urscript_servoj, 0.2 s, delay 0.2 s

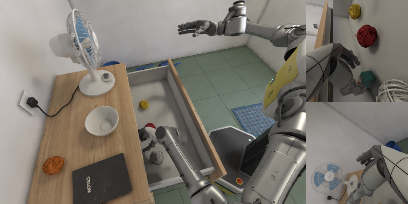R joints 61 45 -29 135 -155 82 -26, 584 -12 1203, 53 85 -1, 83 -52 -21, 104, tips 9 -10 133, 25 112 135, 7 113 135, -11 113 131. L joints 18 84 -33 115 -152 47 -166, 565 482 833, 35 57 -74, -85 52 0, 53, tips 13 -16 134, 26 -85 135, 7 -85 135, -11 -44 71. Torso joints 672. Camera 331 684 1594, 35 -49 -80, -85 -52 -5
servoj([1.0591, 0.7836, -0.5038, 2.3590, -2.7016, 1.4350, -0.4483]) # right
rq_move(0) # right
set_thumb([0.009, -0.010, 0.133]) # right
set_index([0.025, 0.112, 0.135]) # right
set_middle([0.007, 0.113, 0.135]) # right
set_ring([-0.011, 0.113, 0.131]) # right
servoj([0.3105, 1.4684, -0.5694, 2.0128, -2.6553, 0.8159, -2.9005]) # left
rq_move(124) # left
set_thumb([0.013, -0.016, 0.134]) # left
set_index([0.026, -0.085, 0.135]) # left
set_middle([0.007, -0.085, 0.135]) # left
set_ring([-0.011, -0.044, 0.071]) # left
set_torso([0.672])

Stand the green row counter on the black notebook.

servoj([1.0581, 0.7851, -0.5026, 2.3599, -2.7009, 1.4339, -0.4480]) # right
servoj([0.3367, 1.4368, -0.6510, 1.8855, -2.6929, 0.7026, -2.9042]) # left
rq_move(140) # left
set_thumb([0.013, -0.019, 0.134]) # left
set_index([0.026, -0.083, 0.135]) # left
set_middle([0.007, -0.083, 0.135]) # left
set_ring([-0.011, -0.043, 0.071]) # left
